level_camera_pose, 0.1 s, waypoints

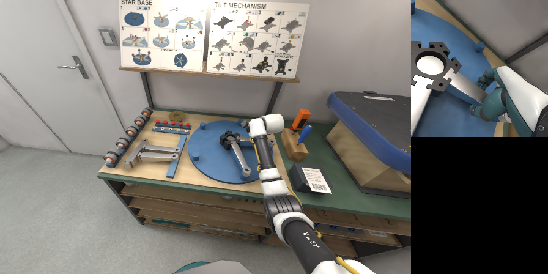R 270 530 559, 2 100 0, 11 -1 99, 41, tips 15 19 124, 24 75 125, 6 75 125, -10 41 61, -21 40 56. Base. Head -13 35. Camera 608, 2 67 74, 100 -2 0
R567632390502600500511499599041t500500500i500500500m500500500r500500500l500500500 B500500500 E500500

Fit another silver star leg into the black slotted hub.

R567627390502600501511499599039t500501500m500499500r500500503l500500503 B500499500
